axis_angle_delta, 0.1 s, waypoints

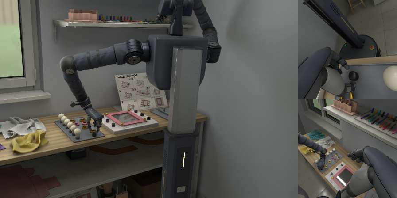R 288 -28 1459, -33 38 -87, 76 65 0, 96, tips 15 -12 123, 21 106 124, 4 106 125, -13 107 122, -28 104 102. L 256 401 802, 0 0 -100, 69 72 0, 19, tips 15 -23 124, 15 -70 126, 6 -43 74, -9 -40 66, -22 -39 59. Base. Camera -1414 618 1503, 91 -30 -28, -30 -95 5

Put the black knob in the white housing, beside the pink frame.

right position: 0.0 0.0 0.0; rotation: 0.02 0.20 -0.98 0.5; thumb: 0.0 0.0 0.0
left position: 0.1 0.0 -1.8; gripper: 1.1; thumb: 0.0 -0.5 0.0; index: 0.0 0.7 0.0; middle: 0.0 0.0 0.0; ring: 0.0 0.0 0.0; little: 0.0 0.0 0.0
base: 0.0 0.0 0.0
